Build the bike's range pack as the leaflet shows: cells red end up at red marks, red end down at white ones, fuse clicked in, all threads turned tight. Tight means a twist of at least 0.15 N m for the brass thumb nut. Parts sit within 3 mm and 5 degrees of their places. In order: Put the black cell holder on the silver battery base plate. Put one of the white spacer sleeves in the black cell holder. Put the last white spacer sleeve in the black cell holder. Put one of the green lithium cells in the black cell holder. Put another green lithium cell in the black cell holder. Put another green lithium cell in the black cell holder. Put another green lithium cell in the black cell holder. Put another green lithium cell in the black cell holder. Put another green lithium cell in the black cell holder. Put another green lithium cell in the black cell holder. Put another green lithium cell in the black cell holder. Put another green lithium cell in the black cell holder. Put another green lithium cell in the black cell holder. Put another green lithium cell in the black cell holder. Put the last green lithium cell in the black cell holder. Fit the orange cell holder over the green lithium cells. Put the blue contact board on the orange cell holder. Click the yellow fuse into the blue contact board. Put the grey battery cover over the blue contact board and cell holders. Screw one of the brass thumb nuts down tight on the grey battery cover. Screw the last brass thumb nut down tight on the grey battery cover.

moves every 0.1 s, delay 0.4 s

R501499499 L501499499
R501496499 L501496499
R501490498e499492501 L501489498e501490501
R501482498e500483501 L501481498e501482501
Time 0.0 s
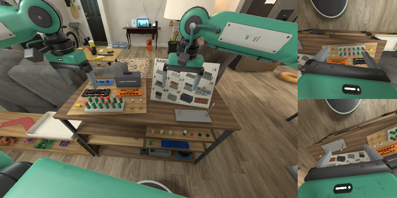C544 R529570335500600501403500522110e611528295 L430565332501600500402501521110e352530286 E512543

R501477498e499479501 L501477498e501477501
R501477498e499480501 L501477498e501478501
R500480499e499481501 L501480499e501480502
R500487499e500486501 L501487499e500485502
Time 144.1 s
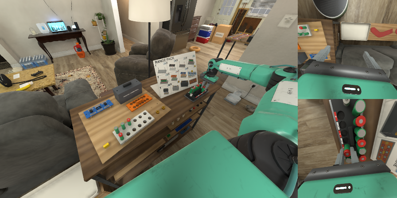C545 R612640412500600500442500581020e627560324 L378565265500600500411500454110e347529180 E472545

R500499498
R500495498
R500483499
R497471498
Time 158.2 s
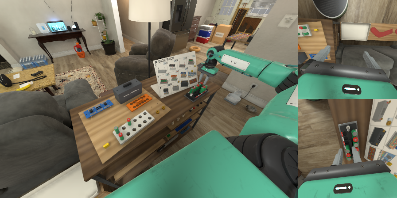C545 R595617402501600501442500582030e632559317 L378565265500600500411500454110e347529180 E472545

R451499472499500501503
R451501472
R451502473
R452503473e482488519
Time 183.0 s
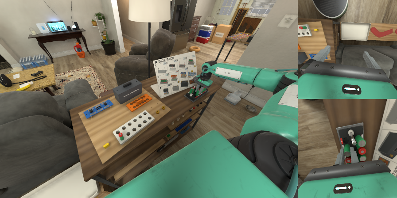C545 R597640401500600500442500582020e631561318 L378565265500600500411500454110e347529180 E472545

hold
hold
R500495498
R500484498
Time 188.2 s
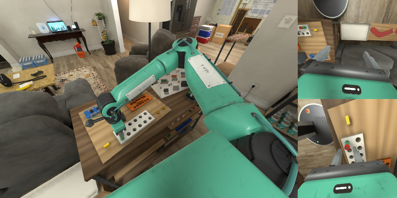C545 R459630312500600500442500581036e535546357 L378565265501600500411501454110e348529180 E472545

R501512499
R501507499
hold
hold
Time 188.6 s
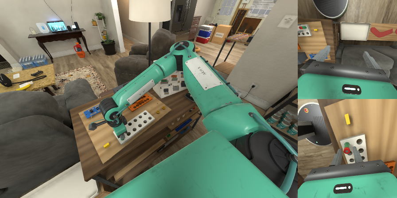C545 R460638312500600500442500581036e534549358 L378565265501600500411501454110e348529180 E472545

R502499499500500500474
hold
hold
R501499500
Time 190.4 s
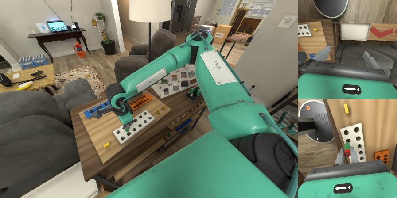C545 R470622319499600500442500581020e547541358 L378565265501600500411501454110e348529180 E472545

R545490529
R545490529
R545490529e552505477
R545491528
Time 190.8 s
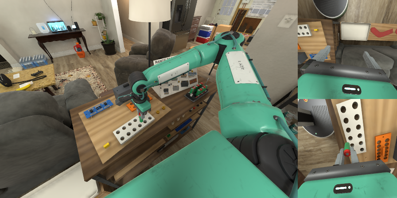C545 R487619330499600500442500581020e573541355 L378565265501600500411501454110e348529180 E472545

R544491529
R544490529
R544490529
R544490528e531510475
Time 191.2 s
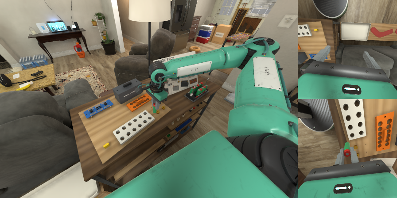C545 R509614344499600500442500581020e598543346 L378564265501600500411501454110e348529180 E472545

R544490528e527508476
R544490529
R544491529
R544490529
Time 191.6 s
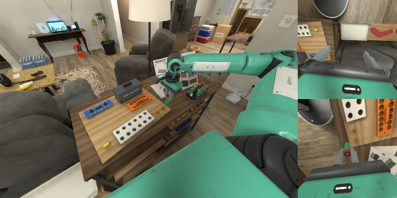C545 R528610357500600500442500581020e616549334 L378564265501600500411501454110e347529180 E472545

R543490529
R544490529
R544490529
R544489529
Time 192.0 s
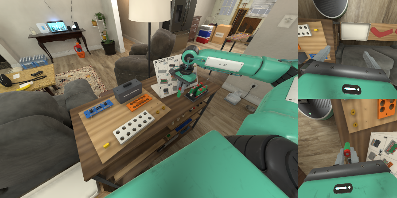C545 R548607369500600499442500581020e627554323 L378565265500600500411501454110e347529180 E472545

R544490529
R544498529
R541507528501500500500
R533522523
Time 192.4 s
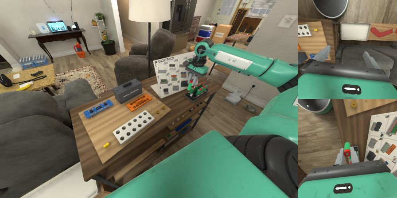C545 R568603382500600499442500581020e632558317 L378565265500600500411501454110e347529180 E472545

R525536517
R516545510
R507545505
R502538501
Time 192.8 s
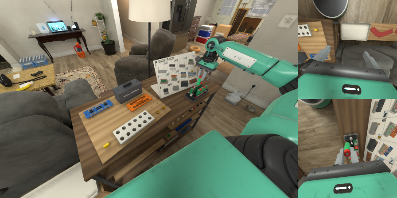C545 R586604394499600499442500581020e633559315 L378565265500600500411501454110e347529180 E472545

R500529500
R499523499e497497504 Le500499500
R499519499
R499510499
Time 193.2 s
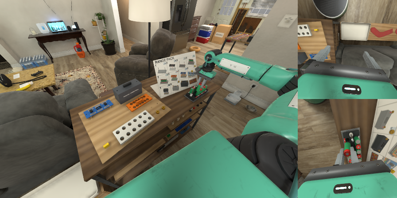C545 R593623398500600499442500581020e633561315 L378565265500600500411500454110e347529180 E472545

hold
hold
hold
hold
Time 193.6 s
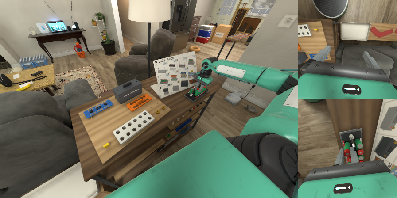C545 R592633398500600500442500581020e633561316 L378565265500600500411500454110e347529180 E472545

hold
R498498498
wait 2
R500498499
hold
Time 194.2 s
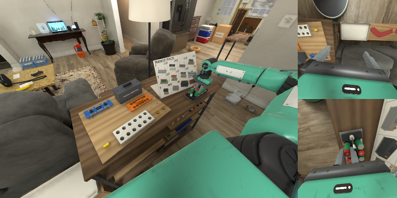C545 R592634398500600500442500581020e633561316 L378565265500600500411500454110e347529180 E472545

hold
R500500499
R500502499500500501500
R500504499
R500504499
R499504499
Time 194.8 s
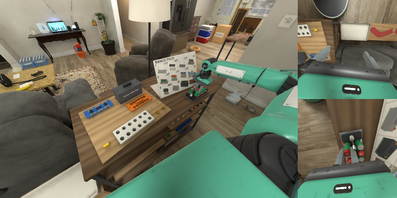C545 R592634398500600500442500581020e633561316 L378565265500600500411500454110e347529180 E472545

R499505499
R500505499
R500504499
R500504499
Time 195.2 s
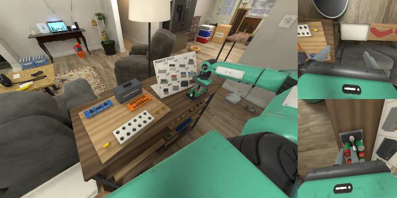C545 R592636398499600500442500581020e633561316 L378565265500600500411500454110e347529180 E472545

R500504499
R500504499
hold
hold
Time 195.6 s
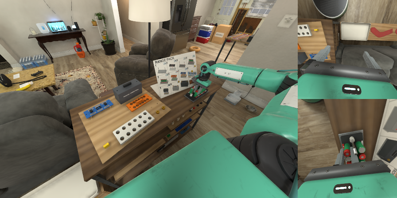C545 R592639398499600500442500581020e632561317 L378565265500600500411500454110e347529180 E472545

R500499499
hold
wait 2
R500499499500500500510
hold
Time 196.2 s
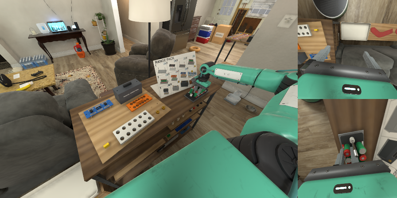C545 R592640398499600500442500581020e632561317 L378565265500600500411500454110e347529180 E472545

hold
hold
R500494499
R500484499
R499472498500500500505
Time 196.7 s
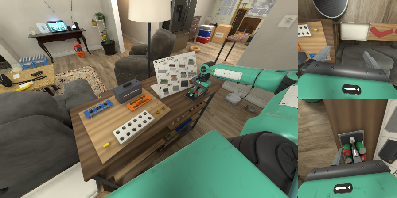C545 R592640398499600500442500581030e632561317 L378565265500600500411500454110e347529180 E472545

R497461498
R492454498500499500513
R482453497
R471460495500499499519
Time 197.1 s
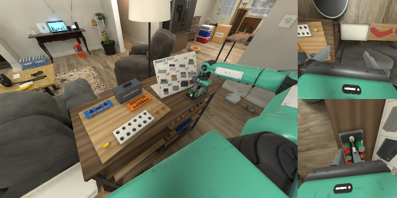C545 R592636398499600499442500581030e632561317 L378565265500600500411500454110e347529180 E472545

R459475494500498499500
R451490493500498500505
R448501493e482487521
R448506493500499500505
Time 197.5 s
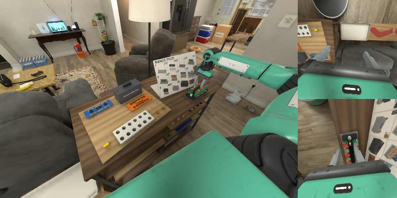C545 R586617397499600500441499581049e633560316 L378565265500600500411500454110e347529180 E472545

R447507493
R447508492500499501505
R447507492
R448507492500499500505e468490526
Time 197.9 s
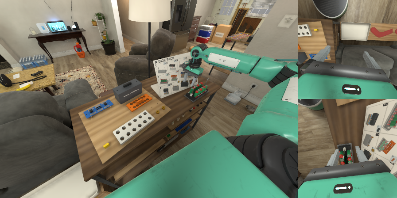C545 R565613395500600500439500579059e627556323 L378565265500600500411500454110e347529180 E472545

R448508492500499500500e465489526
R448507493500499501505
R448508493500499501500
R448508493500499500505
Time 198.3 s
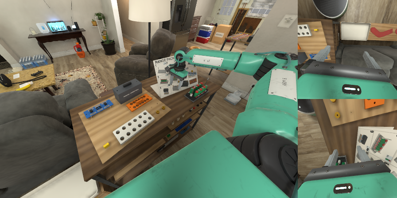C545 R542617392500600500438500579069e616552334 L378565265500600500411500454110e347529180 E472545

R447507493e458497521
R448507493501499501506e456497519
R448508493e454498517
R450510493500499500506
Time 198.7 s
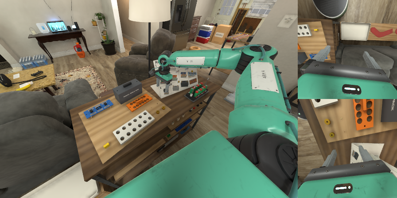C545 R518621390500600500437500578079e601549345 L378565265500600500411500454110e348529180 E472545

R452514493500499500500
R461517494
R477519496501499501500
R490516498
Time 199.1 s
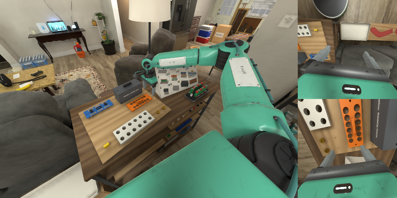C545 R498624388500600500436500577085e582547353 L378565265500600500411500454110e348529179 E472545

R498508499
hold
hold
hold
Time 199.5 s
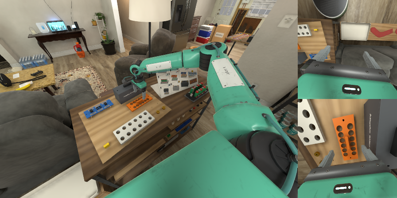C545 R481633385500600501435500576091e566550358 L378565265501600500411501454110e348529179 E472545

hold
hold
R503500500
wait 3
R501509500
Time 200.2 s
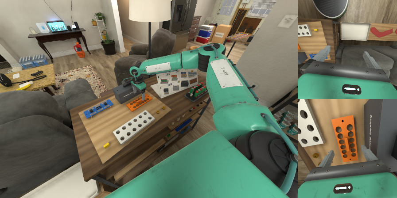C545 R480634386500600501435499576091e565552358 L378565265501600500411501454110e348529179 E472545

R501518500
R502522500
R502521500500500500500
R501519499
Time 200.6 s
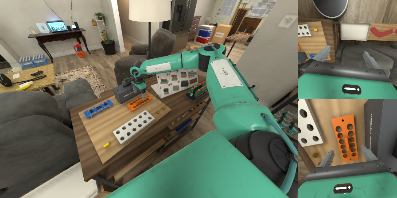C545 R481634386500600501435499576091e566552358 L378564265501600500411501454110e348529179 E472545

R501516499e494505501
R501515499
R500512499
R501507499
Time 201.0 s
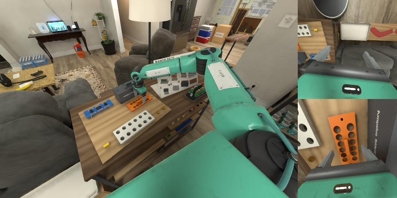C545 R481643386500600501435499576091e564556359 L378565265501600500411501454110e348529179 E472545

hold
hold
R501499500500500500475
hold
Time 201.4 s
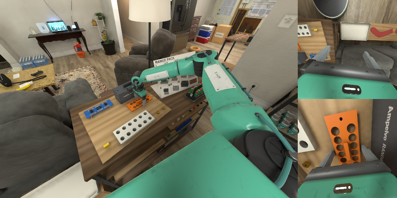C545 R481650386500600501435499576091e563559359 L378565265501600500411501454110e348529179 E472545

hold
R501500499
hold
hold
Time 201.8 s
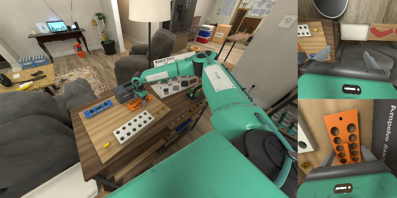C545 R481651386500600501435499576077e562559359 L378565265501600500411501454110e348529179 E472545

R501488499
R503475499
R511466496
R521465491500501500500
R533469487
R543476484
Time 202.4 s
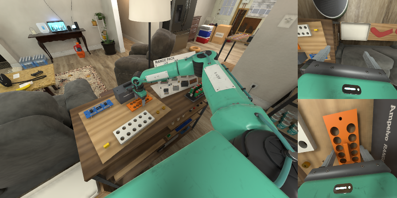C545 R481649386500600500435500576077e563559359 L378565265501600500411501454110e348529179 E472545

R548481484499501500500
R549484487e545492482
R550485492500501499500
R551485498500501499500
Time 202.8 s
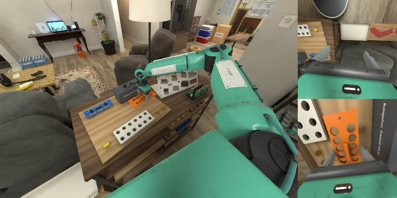C545 R487637383500600501435499576077e575552356 L378565265501600500411501454110e348529179 E472545

R551485504
R551485509499501500500
R549485514
R548485518500501499500
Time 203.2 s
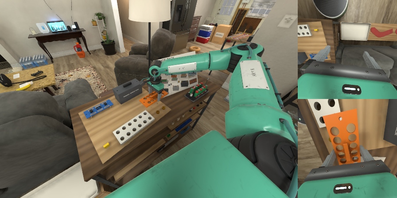C545 R510628377500600501437499577077e596549348 L378565265501600500411501454110e348529179 E472545

R547486520500502499500e521502482
R547487521e520502482
R547488521e517505484
R547489520e514505486
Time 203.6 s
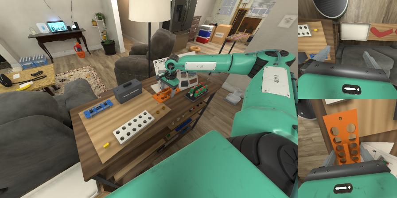C545 R532622381499600500437499578077e613551337 L378565265501600500411501454110e347529180 E472545

R547491521500501500500
R547492521
R548494521501501499500
R548494521501501499500
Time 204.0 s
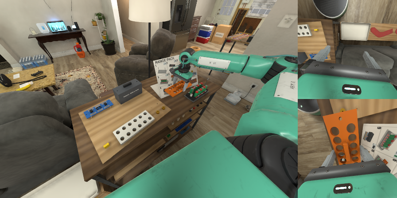C545 R553616390500600500439500579077e622553328 L378565265500600500411501454110e347529180 E472545

R548496521
R546499521500501500500
R543503520500502500500
R539508517e497497502
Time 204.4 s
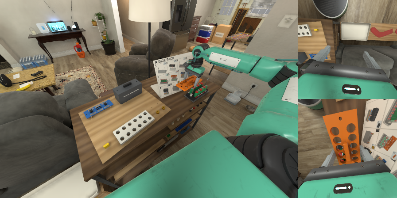C545 R574613399499600500440500580077e627556323 L378565265500600500411501454110e347529180 E472545

R525512511501501499500
R511513505
R503510500
hold
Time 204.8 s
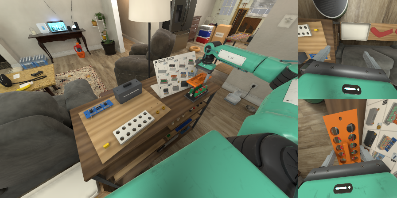C545 R592613407499600499441500581077e628557322 L378565265500600500411500454110e347529180 E472545

hold
hold
hold
hold
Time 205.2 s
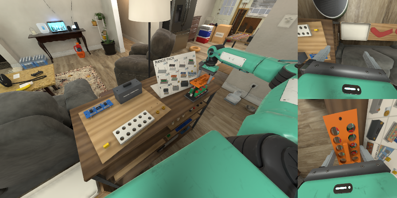C545 R602619412500600500442500581077e628557322 L378565265500600500411500454110e347529180 E472545

R498498499
hold
R499498498
hold
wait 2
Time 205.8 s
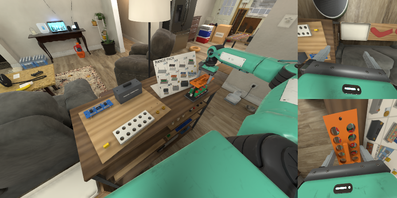C545 R602619412500600500442500581077e628557323 L378565265500600500411500454110e347529180 E472545

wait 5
R500500498
R500501498
R500502498
R500503498
R500503498
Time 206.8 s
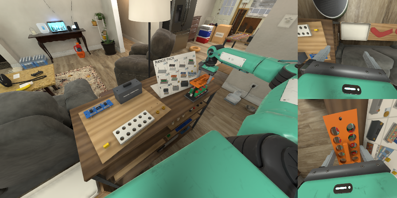C545 R602619411500600500442500581077e628557322 L378565265500600500411500454110e347529180 E472545

R500503499
R500502499
hold
hold
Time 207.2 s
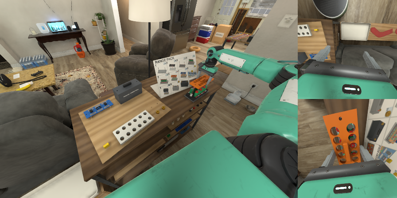C545 R602621411500600500442500581077e628557322 L378565265500600500411500454110e347529180 E472545

R499508498
R499518499
R500522499
R500521499
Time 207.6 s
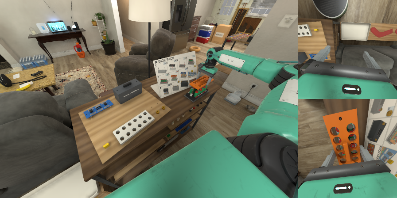C545 R602622411500600500442500581077e628557322 L378565265500600500411500454110e347529180 E472545

R500516498
R500512498
R500513499
R499515499
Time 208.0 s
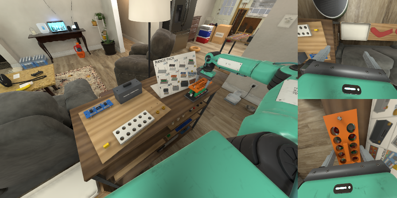C545 R602630411500600500442500581077e627558323 L378565265500600500411500454110e347529180 E472545

R500513499
R500508499
hold
hold
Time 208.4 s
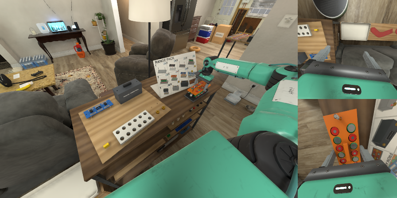C545 R602637411500600500442500581077e626559324 L378565265500600500411500454110e347529180 E472545

hold
R500500499500500500513
hold
hold
hold
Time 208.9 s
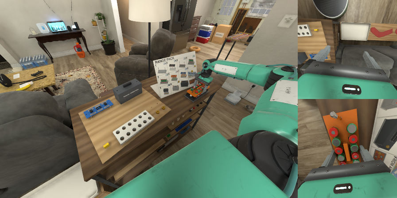C545 R602640411500600500442500581077e626560325 L378565265500600500411500454110e347529180 E472545

R499496498
R499486498
R499474499501500500497
R495463498
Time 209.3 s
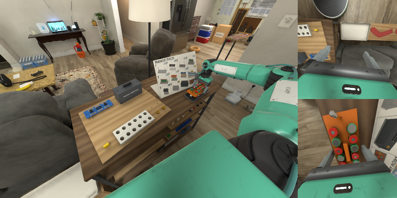C545 R602641411499600499442500581090e626560325 L378565265500600500411500454110e347529180 E472545

R488457496500499500497
R475460493e497490503
R463467491499499499497
R454475489
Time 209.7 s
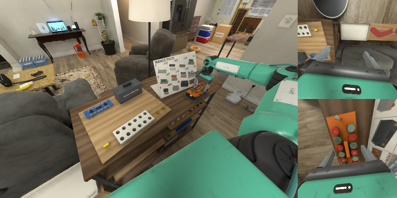C545 R601633411499600500442499581087e627560324 L378565265500600500411500454110e347529180 E472545

R451485487500500500497
R449489487
R449492487500499500497
R448496488e482489517
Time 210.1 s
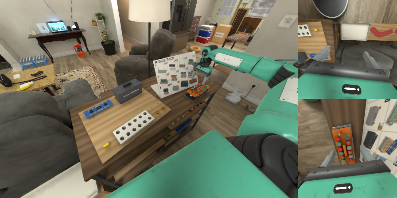C545 R589618409500600500441500581081e627556324 L378565265500600500411500454110e347529180 E472545

R448498488500499501497e480488518
R448500487
R449502487500500501497
R449503487499499500500
